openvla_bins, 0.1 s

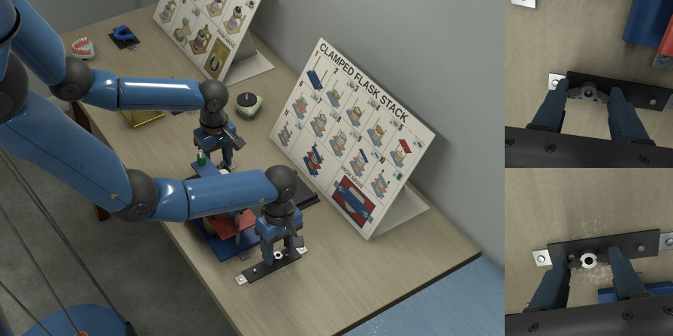R 58 188 1667, 1 70 71, -83 40 -39, 49. L -89 -10 1865, 1 70 71, -85 38 -36, 49. Base. Camera 2174, -1 -70 -71

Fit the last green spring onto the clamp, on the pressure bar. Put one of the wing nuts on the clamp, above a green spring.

128 120 120 128 129 129 106 128 120 120 128 128 128 106 128 128 128
